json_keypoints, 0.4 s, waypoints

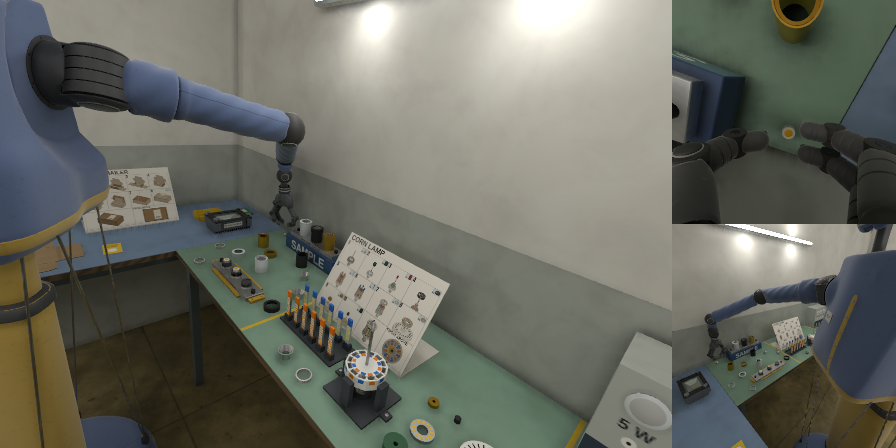R 818 -663 75, 3 -5 -100, 62 79 -2, 34, tips 0 -29 159, 15 27 161, -15 27 160. Base. Camera -833 -721 730, 93 -12 -36, -9 -99 10
{"arm": {"points": [814.6, -657.7, 194.4, 801.5, -684.5, 75.1, 834.7, -642.0, 74.1], "thumb": [0.0, -29.0, 158.6], "index": [15.2, 27.2, 160.6], "middle": [-15.2, 27.5, 160.5]}, "base": [0.0, 0.0, 0.000]}

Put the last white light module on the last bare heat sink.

{"arm": {"points": [841.3, -666.2, 145.3, 828.3, -694.5, 26.3, 863.0, -653.1, 24.9], "thumb": [0.0, -29.4, 158.6], "index": [15.2, 27.3, 160.5], "middle": [-15.2, 27.1, 160.3]}}
